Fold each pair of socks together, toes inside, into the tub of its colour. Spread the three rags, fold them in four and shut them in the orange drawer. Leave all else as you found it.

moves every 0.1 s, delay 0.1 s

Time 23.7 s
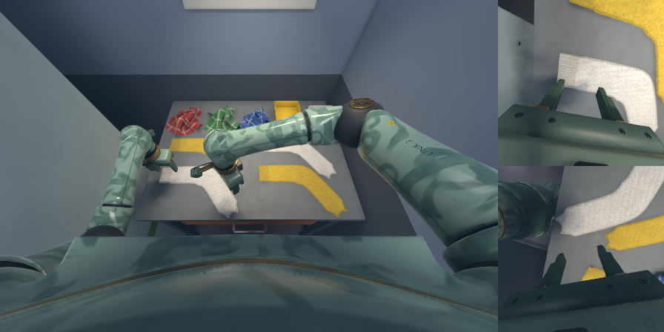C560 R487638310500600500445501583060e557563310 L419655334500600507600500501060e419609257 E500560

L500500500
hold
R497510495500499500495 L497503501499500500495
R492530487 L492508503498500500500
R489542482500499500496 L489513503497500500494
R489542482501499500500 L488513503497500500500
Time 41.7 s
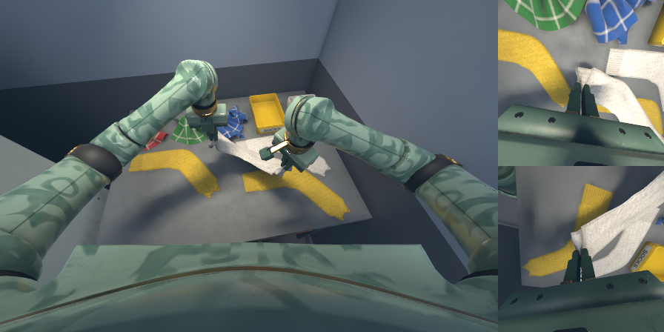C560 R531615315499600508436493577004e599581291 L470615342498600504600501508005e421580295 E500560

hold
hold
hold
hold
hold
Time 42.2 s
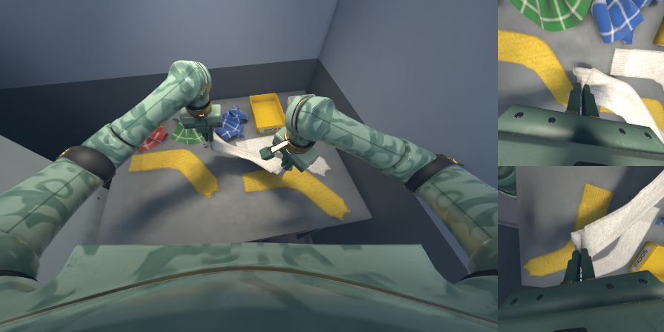C560 R531614315499600508436493577004e599581290 L470615342499600503600501507005e418580294 E500560

hold
hold
hold
hold
hold
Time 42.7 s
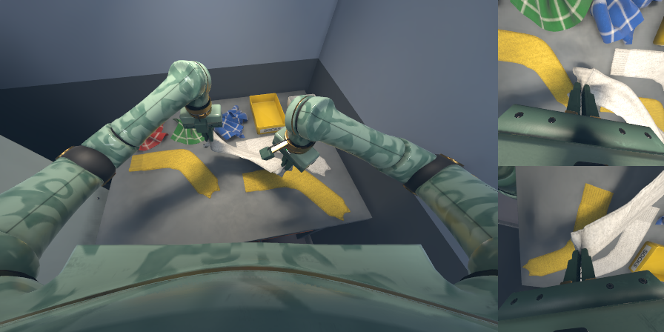C560 R531614315499600508436493577004e599581290 L469615342499600503600501507005e418580294 E500560

hold
hold
hold
hold
R502502506505499501500 L501502501500498500500
R504505512510497501500 L501504503501496500500
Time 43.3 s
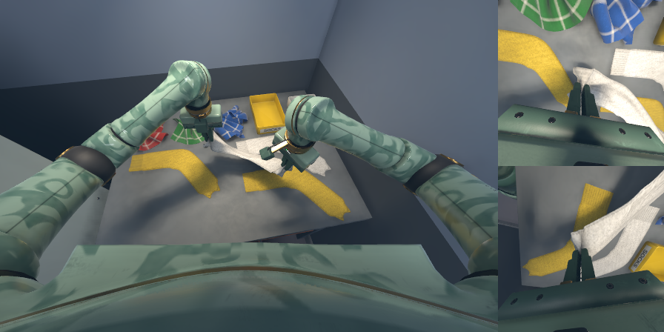C560 R531614315498600509436492577004e599581290 L469615342499600503600501508005e418580294 E500560

R505506514512497501500 L501505503501496500500
R505506514511497501500 L501505503501497500500
R504506514511497501500 L501505503501497500500
R504505515512497501500 L501505503501496500500
R504504514512497501500e501515482 L501505502501496500500
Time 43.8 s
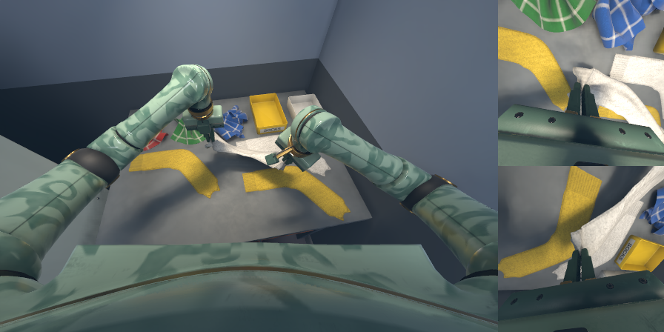C560 R533618323495596528433476570004e600589283 L470618344499600505599501514005e419582293 E500560

R503504513511497501500 L501505502500496500500
R502503508507497500500 L501503501e504505498
R501501504503499500500
R500500500501500500500
R500499499
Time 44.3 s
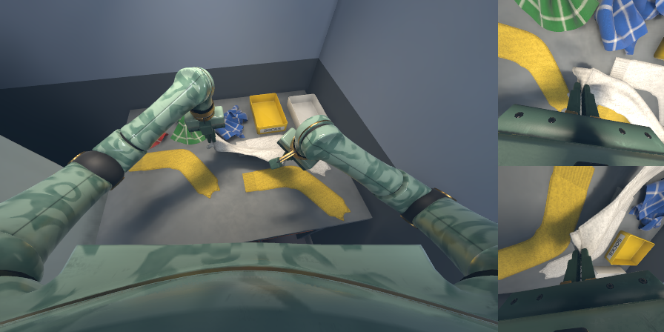C560 R534619328492591540430466563004e601593277 L470620345498600505598501519005e421583293 E500560

hold
hold
hold
L499499499
hold
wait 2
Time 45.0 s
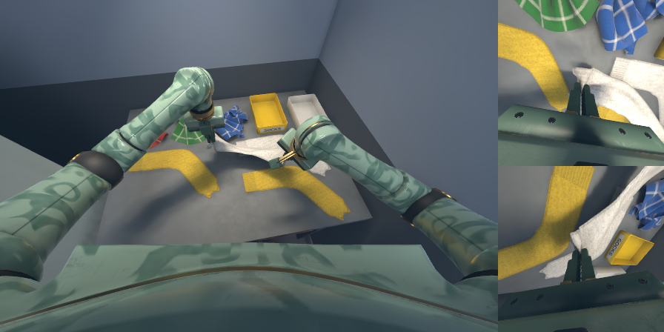C560 R534619328492591540430466563004e601593277 L470620345498600505598501519005e421583293 E500560

Re498503497
Re488514489
R499500499e477526480
Re469531475
Re464529474
Re460526474
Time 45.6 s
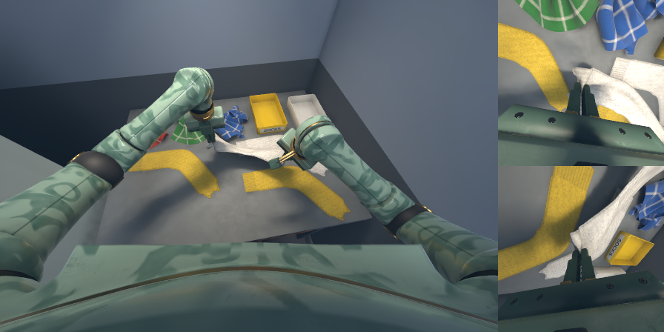C560 R534619328492591540430466563004e593602270 L470620345498600505598501519005e421583293 E500560

R501500499e457522474
Re455518476 L500500500
R500500499e459513480
R500500499e475506488
Re492501496
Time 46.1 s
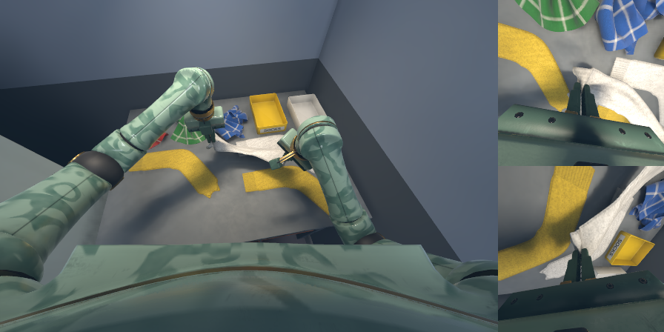C560 R534619328492591540430466563004e571613257 L470620345498600505598501519005e421583293 E500560

hold
hold
hold
hold
hold
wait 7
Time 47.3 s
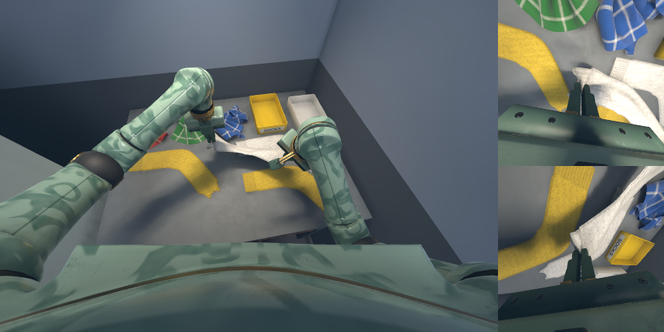C560 R534619328492591541430466563004e569613256 L470620345498600505598501519005e421583293 E500560

R500500500499500500500
hold
hold
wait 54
R518498505 L517498507503500500500
R536497511498500499500 L534496515506500500500
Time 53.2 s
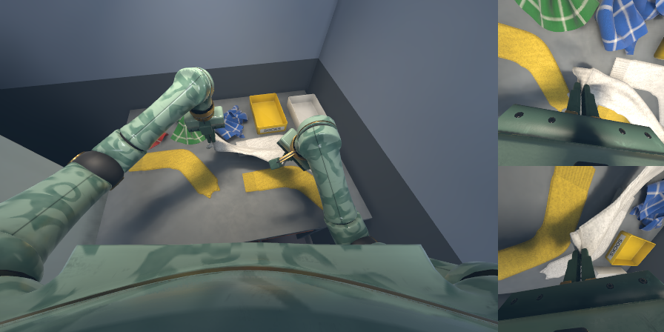C560 R534619328492591540430466563004e569613256 L470620345498600505598501519005e421583293 E500560

R543497514497500499500 L542495519507500501500
R540498515497500500500 L539496519507500502500
R536498515498500500500 L535498518507500501500
R533499515498501499500 L532498518507500501500
R531499514498501499500 L530498519507500501500
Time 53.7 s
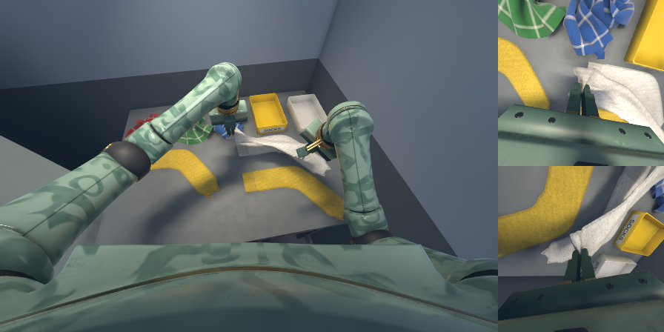C560 R554618335493593536430469565004e579610260 L488619354497599515598500519005e438581298 E500560

R529500515498500499500e512493511 L528498520507500501500
R527501517e510493511 L526500520
R524502519e510492510 L525502520
R521505518e509493508 L521505519
R516507514 L515507515502501500500
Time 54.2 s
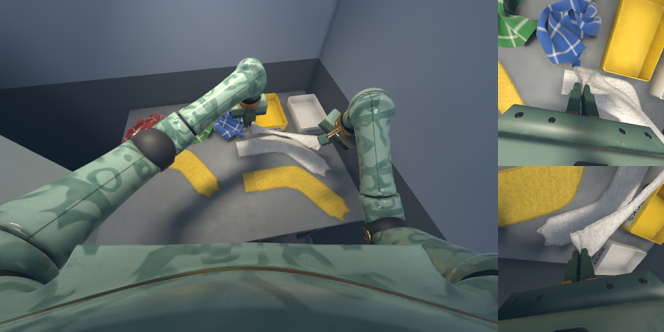C560 R568619344494594533430472566004e586606266 L503619364495597523598501519005e454575302 E500560

R508508507500500500500 L508508508
R502509502 L502509503
R499512499 L500512500
R499513499 L500513499
R500508499 L500508499
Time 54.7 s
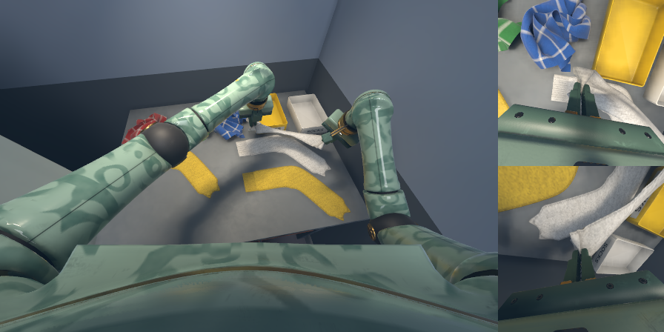C560 R572624349494594533430472566004e588606266 L507624369495597524598500518005e461572302 E500560

hold
hold
hold
R500500500
hold
hold
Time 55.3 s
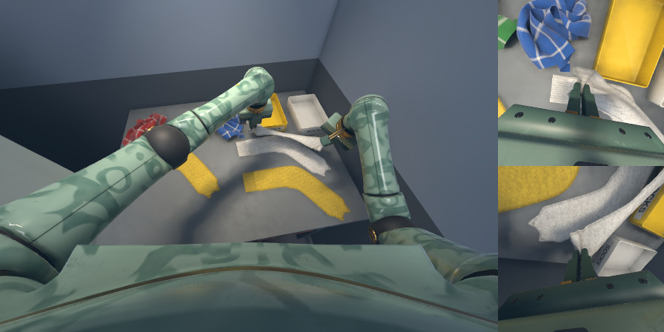C560 R572626348494594533430472566004e588606265 L507626368495597524598500518005e461573301 E500560

R498506495497500499500 L499506496498500500500
R497512491494500499500 L498513491497500499500
R496515489493500499500 L497516489497500499500
R496516490493500499500 L497516489497499499500
R496517489493500499500 L497517489496499500500
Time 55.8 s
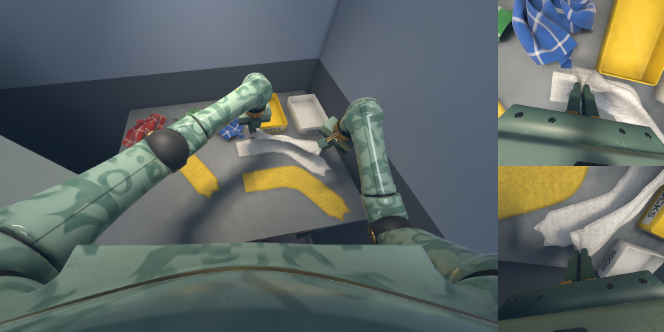C560 R571631346495596527430477568004e587606265 L506631366496598521598500518005e460575300 E500560

R496517490493500499500e492503498 L497517490496500500500
R497517490493500499500 L498516490496500499500
R497515491493500498500 L498516491496500499500
R497515492493500498500 L498515492497500499500
R498514494494500499500 L498513494497500499500
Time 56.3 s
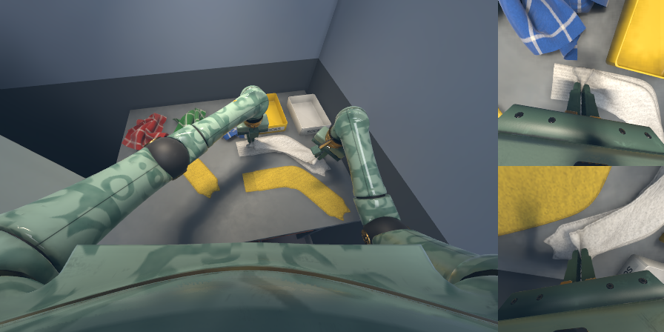C560 R570640341497599514429488570004e584608264 L505640361497599514598500519005e459579298 E500560

R499512495495500499500 L498512495497500499500
R499510496495500499500 L499511496497500500500
R499506497 L499507497498500500500
R499502499499500500500
hold
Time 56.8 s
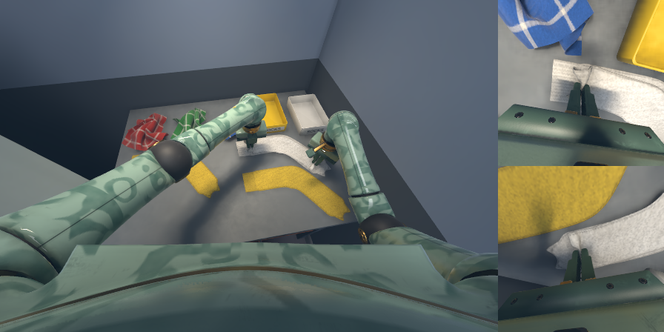C560 R569646338499600505429496570004e583607266 L504646358498600509598500519005e461580297 E500560

L500499500
R501500499500500500512 L500499500500500500511
R503500497 L497499499
R505500495500500500516 L493500498500500500516
R505499494 L492500498
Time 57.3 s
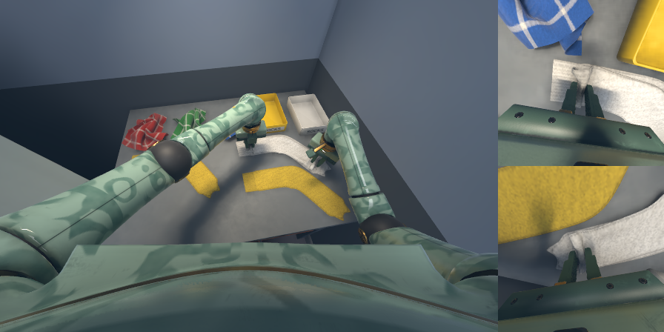C560 R569646338499600505429496570016e583607265 L504646358498600509598500519016e460580297 E500560

R506499494500500500514 L492499499500500500514
R507499493499500500500 L492499498
R507499492497500499514 L492499498500500500514
R506498493496500499500 L492498498
R505496494497500499500 L491496498
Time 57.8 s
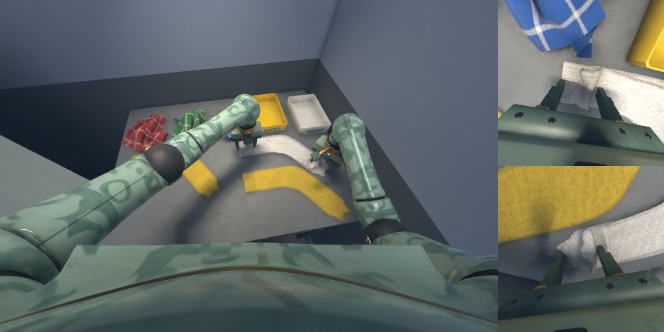C560 R573646335500600503429498570060e585608263 L500646357498600509598500519060e455583297 E500560

R503493496498500500500 L492489497
R501490497 L491481495
R500488499 L492476492
R500489500 L490475491
R501493500e504498502 L488479490501500501500
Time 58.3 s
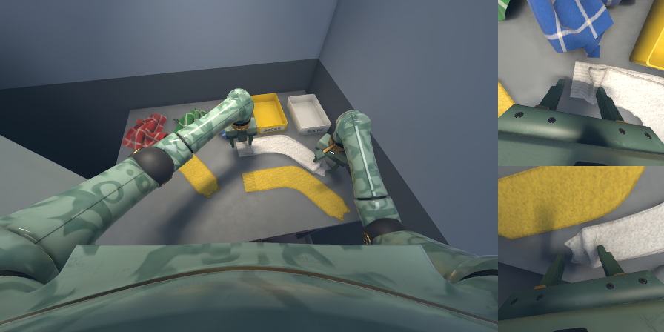C560 R574642333500600500429500570060e585608264 L495639355498600509598500519060e448585296 E500560

L485484490503500501500e477504497
L482488489503500501500
L479489488503500501500
L476489486503500501500
L474490486504500501500
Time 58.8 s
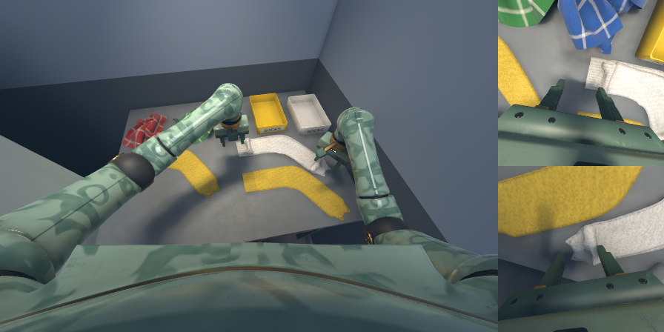C560 R574641333500600500429500570060e586607264 L487630350497599514598500519060e436587293 E500560

L471492485503500501500
L468493483503500500500
L465494482503500501500
L463495481503500501500
L460496480503500501500
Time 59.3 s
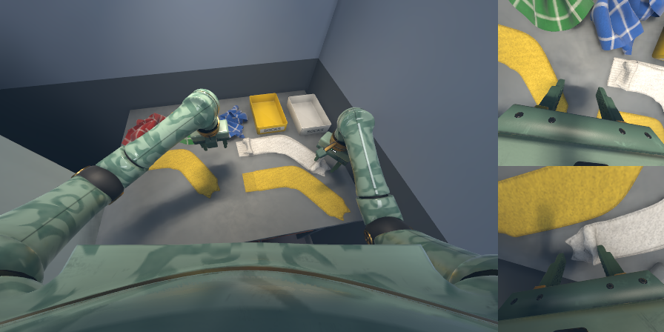C560 R574641333500600500429500570060e586607264 L471626341496598521598500518060e418589286 E500560

L460498480503500501500
L474499487
L490499495501500500500
hold
R500500500
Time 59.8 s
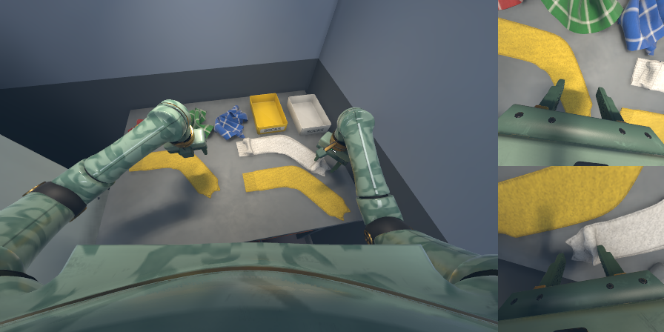C560 R575640333500600500429500570060e586607264 L456624334495597526598500518060e403588277 E500560

L500500500
hold
R499499499
hold
hold
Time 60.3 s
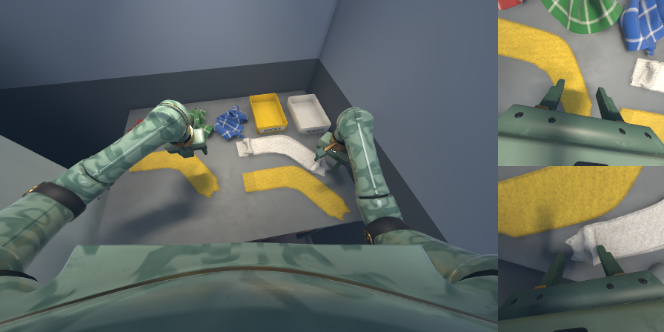C560 R574640333500600500429500570060e586607264 L456625334495597526598500518060e403588277 E500560

hold
R497501503501501501497
R495503506501500501496
R495504507501500501500
R496504505502500501500
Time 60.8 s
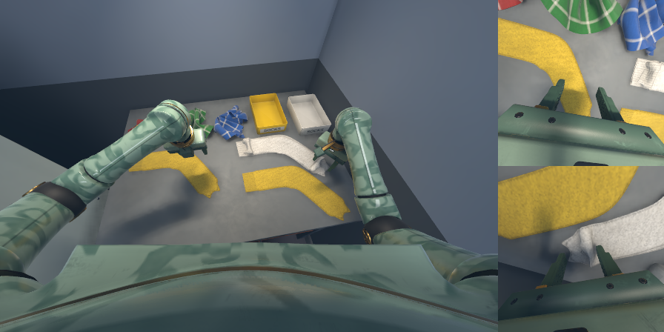C560 R573641334499600501429499570056e585607265 L456625334495597526598500518060e403588277 E500560

R498505502
R500506500501500501500
R500507499
R500508499
R500509499
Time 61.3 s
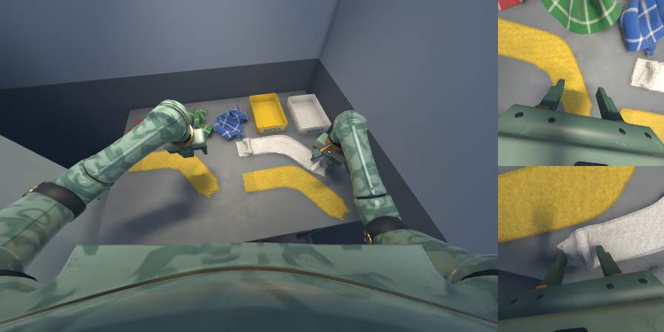C560 R572645335498600502429497571056e585607264 L456625334495597526598500518060e403588277 E500560

R500509500
R500506500
hold
hold
R499502500499500500493
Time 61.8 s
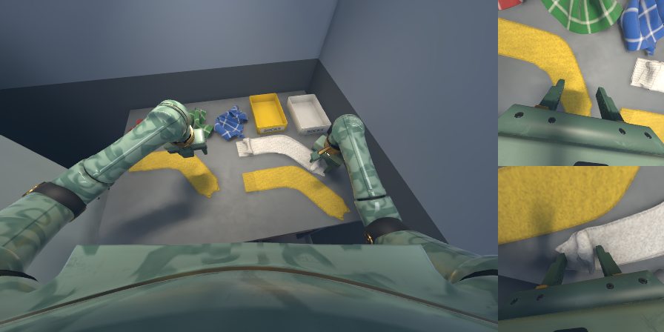C560 R572647336497600503429496571056e586607264 L456625334495597526598500518060e403588277 E500560

R498502501499500500487
R497502503
R498502503499500499493
R497502502
R497502502500500500492
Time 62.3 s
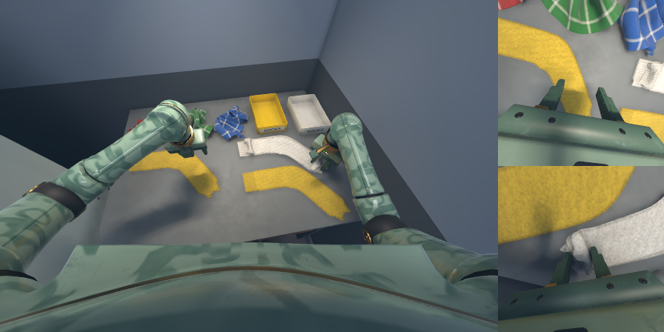C560 R571647337498600502429497571036e585607265 L456625334495597526598500518060e403588277 E500560

R497502502500500500500
R497502502500500500494
R497502502
R497502502499500500493
R497502503
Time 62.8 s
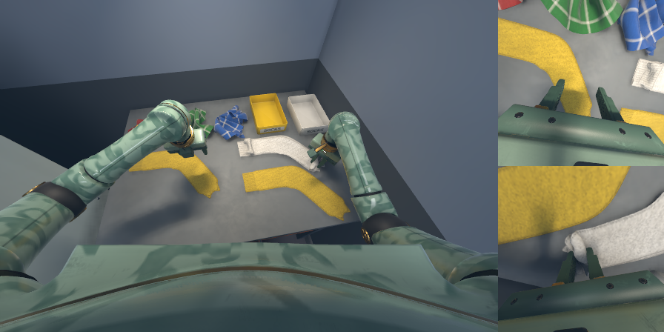C560 R569647338497600503429496571015e584607266 L456625334495597526598500518060e403588277 E500560

R497502503499500500493
R497502502500500500493
R497503502
hold
hold
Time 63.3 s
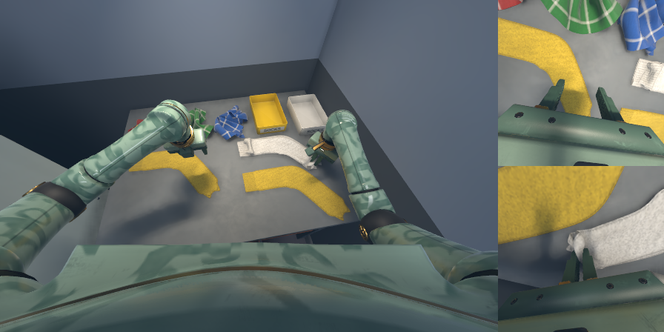C560 R568647340497600503429496571008e583606268 L456625334495596526598500518060e403588277 E500560

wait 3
R498497500501500501500
R498491501502499502500
R498488502503499503500e498501498
R498486502504499504500
R496487502503499504500
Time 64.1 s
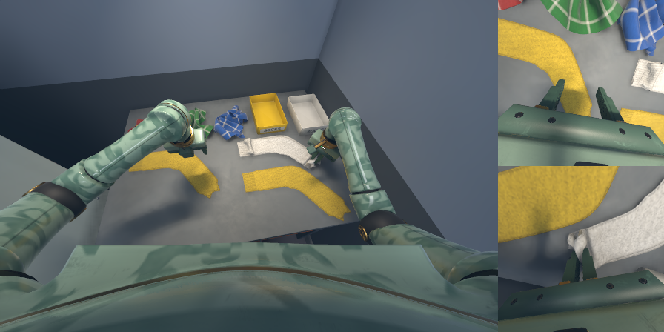C560 R567644340494600506429492570008e583607267 L456625334495597526598500518060e403588277 E500560

R496488503503498503500
R495488504502497502500
R494489504501495501500
R491489506500494500500
R489489508500494500500
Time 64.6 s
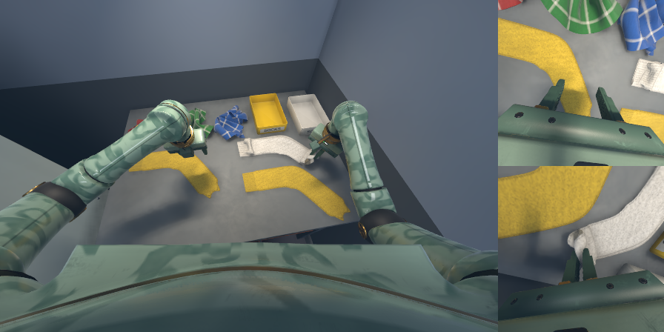C560 R565637342490599509425486565008e583606268 L456625334495597526598500518060e403588277 E500560

R488490510500494500500
R488491510500494500500
R493494506500496500500
hold
hold
